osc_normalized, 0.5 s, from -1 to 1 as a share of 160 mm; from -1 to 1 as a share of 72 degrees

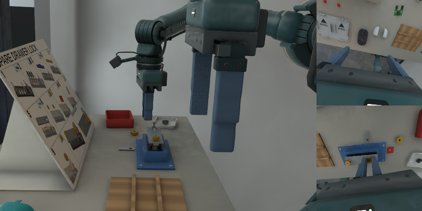R 475 -214 98, 0 0 -100, 13 -99 0, 15. L 438 342 253, 0 0 -100, 0 -100 0, 110. Base. Camera 521 709 360, -8 -97 -25, -100 7 5

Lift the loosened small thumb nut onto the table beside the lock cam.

[0.214, -0.147, -0.034, 0.002, 0.003, -0.284, 0.83, 0.000, 0.000, 0.000, 0.000, 0.000, 0.000, -1.00, 0.000, 0.000, 0.000]
